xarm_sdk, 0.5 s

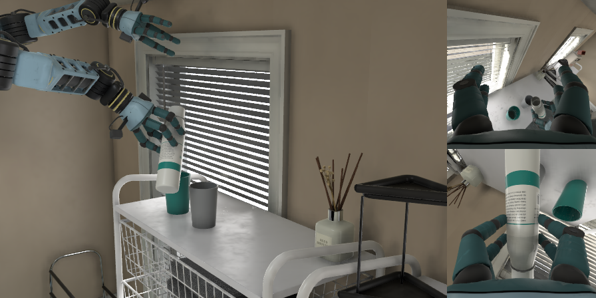R 408 -482 1060, 62 -42 -66, 10 88 -47, 43, tips 19 -28 130, 19 31 131, -19 33 131, -19 -30 131. L 522 -340 1299, 52 -77 -36, -71 -63 32, 112, tips 19 66 131, 19 -66 131, -19 -66 131, -19 66 131. Camera -354 -1459 1287, 68 71 -20, 72 -69 0
right.set_servo_cartesian([408.4, -482.0, 1060.0, -144.4, 36.1, -163.6])
right.set_gripper_position(329)
right.move_thumb(18.8, -28.2, 130.5)
right.move_index(18.6, 31.2, 130.9)
right.move_middle(-18.6, 32.5, 131.0)
right.move_ring(-18.6, -30.0, 130.8)
left.set_servo_cartesian([521.6, -340.4, 1299.5, 138.5, -61.0, -10.8])
left.set_gripper_position(850)
left.move_thumb(18.6, 66.1, 131.0)
left.move_index(18.6, -66.1, 131.0)
left.move_middle(-18.6, -66.1, 131.0)
left.move_ring(-18.6, 66.1, 131.0)

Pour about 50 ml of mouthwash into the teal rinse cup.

right.set_servo_cartesian([399.0, -527.0, 1084.9, -156.6, 53.8, -172.3])
right.set_gripper_position(219)
right.move_thumb(18.7, -11.9, 126.4)
right.move_index(18.6, 4.7, 123.6)
right.move_middle(-18.6, 5.1, 123.8)
right.move_ring(-18.6, -4.5, 123.7)
left.set_servo_cartesian([521.8, -340.4, 1299.5, 138.5, -61.0, -10.8])
